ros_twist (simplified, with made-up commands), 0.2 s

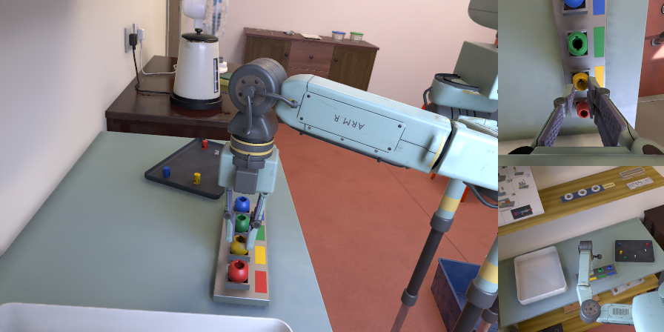R 625 319 65, 0 0 -100, -100 -4 0, 21. Camera 579 837 440, 8 -90 -44, -98 -14 11

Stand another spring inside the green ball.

twist: {linear: {x: 0.000, y: 0.000, z: 0.020}, angular: {x: 0.00, y: 0.00, z: 0.00}}
gripper: {position: 0.026}
